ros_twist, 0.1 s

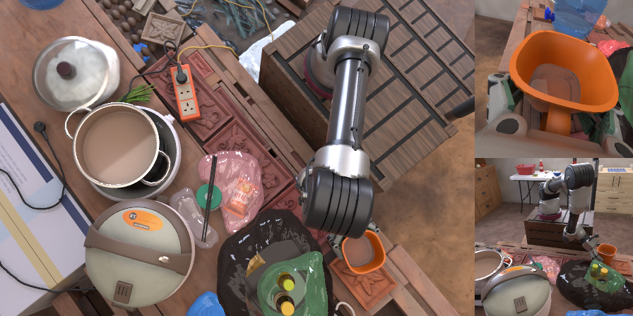R 504 334 38, 25 78 -58, 95 -30 0, 95. Camera 730 100 1308, -9 -13 -99, -78 62 -1

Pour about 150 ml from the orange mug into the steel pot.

twist: {linear: {x: 0.000, y: 0.000, z: 0.000}, angular: {x: 0.00, y: 0.00, z: 0.00}}
gripper: {position: 0.061}
